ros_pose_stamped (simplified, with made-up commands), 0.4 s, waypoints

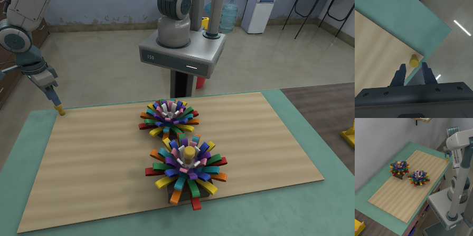R 558 -255 87, 0 1 -100, -32 -95 -1, 37. Base. Camera 866 318 545, -64 -22 -74, -36 93 4
pose: {position: {x: 0.5578, y: -0.2551, z: 0.0873}, orientation: {x: -0.987, y: 0.162, z: 0.001, w: 0.003}}
gripper: {position: 0.0369}
base: {forward: 0.0000, left: 0.0000, turn_left: 0.000}

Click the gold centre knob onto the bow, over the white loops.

pose: {position: {x: 0.5572, y: -0.2551, z: 0.0578}, orientation: {x: -0.987, y: 0.162, z: 0.001, w: 0.003}}
base: {forward: -0.0002, left: 0.0000, turn_left: 0.000}
